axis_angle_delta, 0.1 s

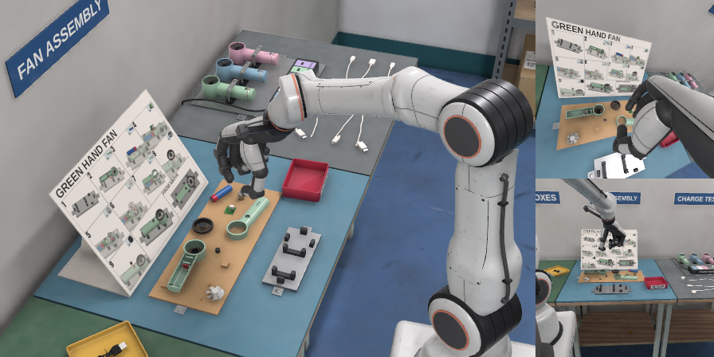R 547 -261 998, 7 23 -97, 77 -63 -9, 24, tips 24 35 154, 24 98 156, 9 62 105, -14 57 94, -30 56 85. Base. Camera 152 858 2018, 22 -73 -64, -96 -26 -2

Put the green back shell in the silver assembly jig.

position: 2.1 1.7 -2.7; rotation: -0.26 -0.07 0.96 9.3; gripper: 2.4; thumb: 0.0 0.0 0.0; index: 0.0 0.1 0.0; middle: 0.0 0.0 0.1; ring: 0.0 0.0 0.0; little: 0.0 0.0 0.0
base: 0.0 0.0 0.0
